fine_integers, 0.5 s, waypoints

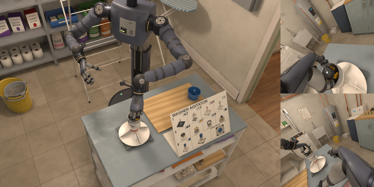R 503 -34 290, -12 88 -47, 99 13 0, 96, tips 15 -12 123, 21 106 124, 4 106 125, -13 107 122, -28 104 102. L 630 301 209, -1 -1 -100, -96 -27 1, 43, tips 15 -18 124, 24 -75 125, 7 -75 125, -10 -40 65, -21 -40 59. Base. Camera 1506 731 1455, -62 -28 -73, -43 90 2
50311,-3416,28987,-14382,-16404,-8643,9600,1497,-1205,12306,2109,10566,12423,397,10634,12532,-1253,10670,12162,-2814,10437,10222,62991,30091,20909,24935,-18942,22,4260,1482,-1762,12397,2386,-7531,12512,654,-7511,12500,-958,-4004,6540,-2116,-3958,5897,0,0,0

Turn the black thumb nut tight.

50330,-3425,28974,-14379,-16400,-8645,9600,1492,-1200,12307,2112,10562,12425,393,10631,12533,-1256,10666,12164,-2816,10434,10224,63111,30179,20883,31266,-2302,-104,4214,1523,-1837,12364,2386,-7541,12511,655,-7521,12499,-963,-3978,6650,-2116,-3858,5997,-1,0,1
